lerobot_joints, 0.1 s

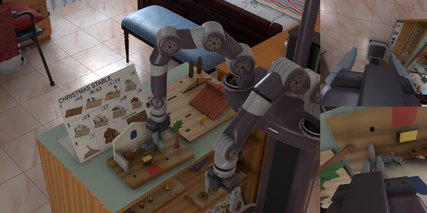R joints 38 47 34 97 12 1 -135, 317 -386 75, 1 0 -100, 100 -7 1, 19. L joints -6 41 1 94 0 44 6, 510 144 293, 0 0 -100, 0 -100 0, 94. Torso joints 829. Base. Camera 1380 829 1523, -52 -59 -62, -75 66 0
{"right_j1.pos": 37.7, "right_j2.pos": 47.3, "right_j3.pos": 34.0, "right_j4.pos": 97.3, "right_j5.pos": 11.7, "right_j6.pos": 1.0, "right_j7.pos": -135.5, "right_grip.pos": 20, "left_j1.pos": -5.6, "left_j2.pos": 41.0, "left_j3.pos": 0.8, "left_j4.pos": 93.9, "left_j5.pos": 0.0, "left_j6.pos": 44.3, "left_j7.pos": 5.6, "left_grip.pos": 100, "t1.pos": 828.9, "forward.pos": 0.0, "left.pos": 0.0, "turn_left.pos": 0.0}

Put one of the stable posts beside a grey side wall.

{"right_j1.pos": 37.7, "right_j2.pos": 46.3, "right_j3.pos": 31.9, "right_j4.pos": 100.3, "right_j5.pos": 10.7, "right_j6.pos": 1.2, "right_j7.pos": -134.4, "right_grip.pos": 20, "left_j1.pos": -5.6, "left_j2.pos": 41.1, "left_j3.pos": 0.8, "left_j4.pos": 93.9, "left_j5.pos": 0.0, "left_j6.pos": 44.3, "left_j7.pos": 5.6, "left_grip.pos": 100, "t1.pos": 829.0, "forward.pos": 0.0, "left.pos": 0.0, "turn_left.pos": 0.0}
